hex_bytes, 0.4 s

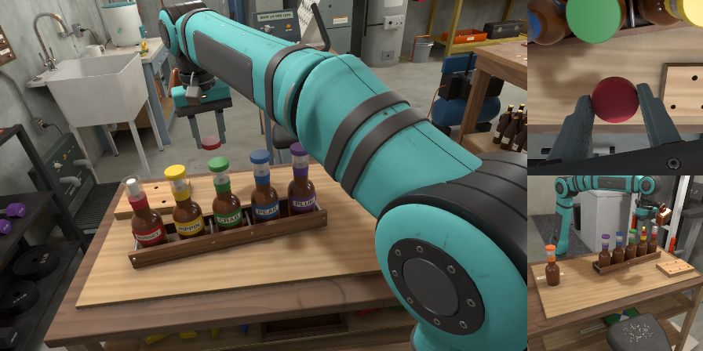R -143 324 631, 0 100 1, -95 1 -30, 41. Camera 553, -5 56 83, 100 8 0

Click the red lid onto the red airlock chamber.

945C276B680F801730B71
